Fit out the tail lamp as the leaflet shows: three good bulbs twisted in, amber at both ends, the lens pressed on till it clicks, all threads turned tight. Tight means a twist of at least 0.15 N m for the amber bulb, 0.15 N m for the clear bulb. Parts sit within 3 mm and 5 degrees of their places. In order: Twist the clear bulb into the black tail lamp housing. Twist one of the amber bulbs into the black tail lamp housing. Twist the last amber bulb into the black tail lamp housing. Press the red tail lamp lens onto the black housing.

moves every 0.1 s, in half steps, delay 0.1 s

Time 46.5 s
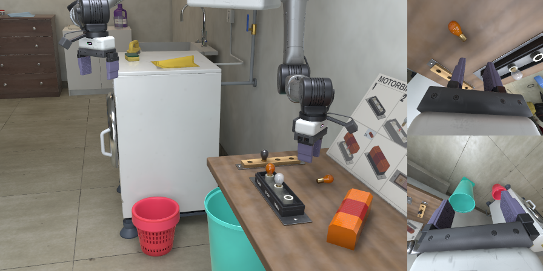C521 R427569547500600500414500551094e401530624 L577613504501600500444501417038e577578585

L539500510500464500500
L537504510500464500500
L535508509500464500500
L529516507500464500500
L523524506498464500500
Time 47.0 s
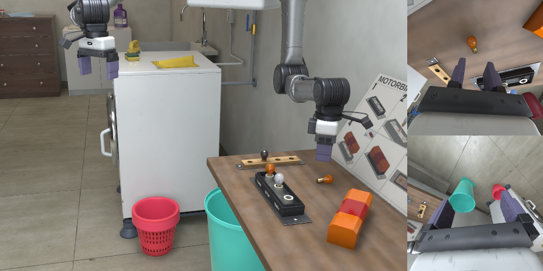C521 R427569547500600500414500551094e401530624 L587615507501600501478501402038e575578587

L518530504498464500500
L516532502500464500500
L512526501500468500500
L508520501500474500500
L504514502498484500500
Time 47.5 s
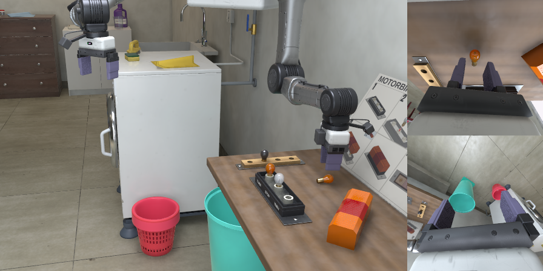C521 R427569547500600500414500551094e401530624 L591622508500600500508500400038e571578587

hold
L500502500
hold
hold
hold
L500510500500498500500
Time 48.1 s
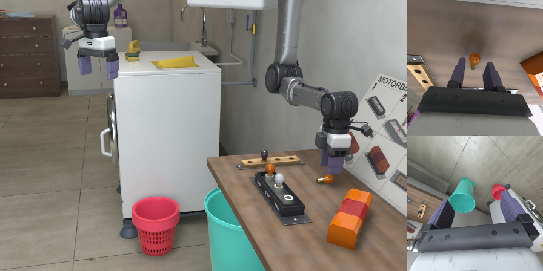C521 R427569547500600500414500551094e401530624 L591624508500600500511500401038e570578587

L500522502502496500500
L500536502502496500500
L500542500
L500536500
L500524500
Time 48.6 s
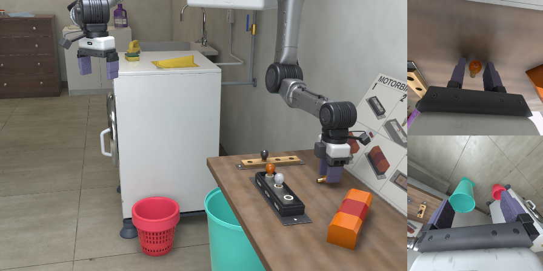C521 R427569547500600500414500551094e401530624 L591633508500600501513501401038e570578586

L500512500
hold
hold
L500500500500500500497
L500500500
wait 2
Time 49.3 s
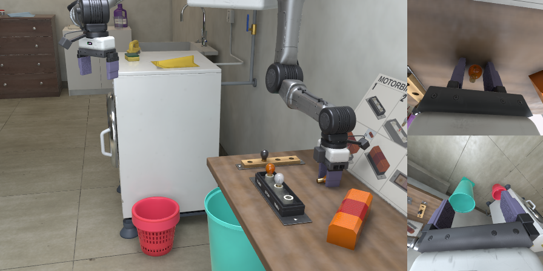C521 R427569547500600500414500551094e401530624 L591634508500600500513500401035e570578586

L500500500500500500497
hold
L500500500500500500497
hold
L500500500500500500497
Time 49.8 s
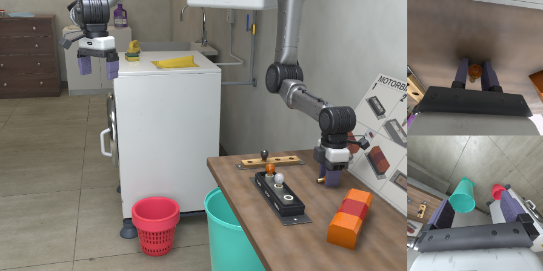C521 R427569547500600500414500551094e401530624 L591634508500600500513500401029e570578586

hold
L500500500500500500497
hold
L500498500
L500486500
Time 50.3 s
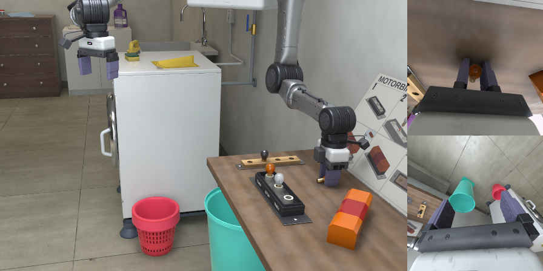C521 R427569547500600500414500551094e401530624 L591633508500600500513500401025e570578586

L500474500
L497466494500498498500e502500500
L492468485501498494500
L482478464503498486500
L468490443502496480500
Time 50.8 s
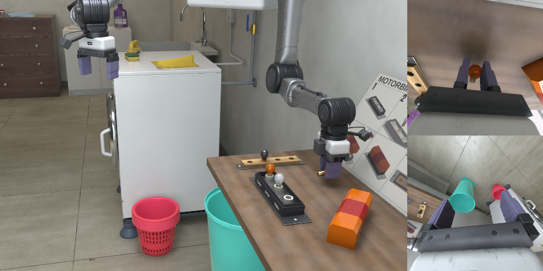C521 R427569547500600500414500551094e401530624 L589626503507600502515500401025e569577583

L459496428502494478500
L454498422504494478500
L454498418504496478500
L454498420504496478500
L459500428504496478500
